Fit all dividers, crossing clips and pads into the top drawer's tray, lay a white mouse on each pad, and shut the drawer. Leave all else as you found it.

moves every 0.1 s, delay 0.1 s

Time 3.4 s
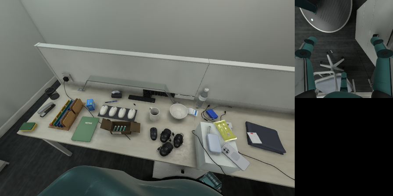C549 R561730257500600500566500575148t500416653i573542653m427542653e516648245 E541549

B500500421
B500500419
B500500417
B500500415
B500500415
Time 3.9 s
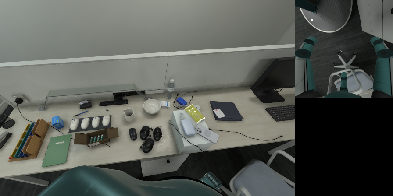C549 R561730257500600500566500575148t500416653i573542653m427542653e516648245 E541549

B500500414
B500500414
B500500414
B500500416
B500500417
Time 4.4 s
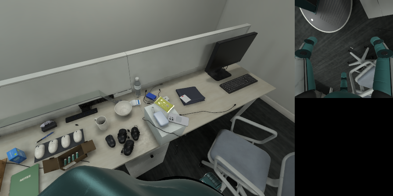C549 R561730257500600500566500575148t500416653i573542653m427542653e517648244 E541549

B500500419
B500500422
B500500425
B500500428
B500500432
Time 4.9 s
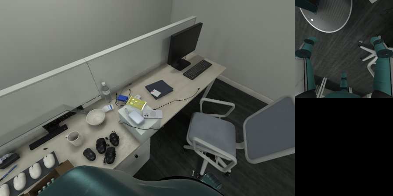C549 R561730257500600500566500575148t500416653i573542653m427542653e517648244 E541549

B500500436
B500500441
B500500445
B500500450
B500500456
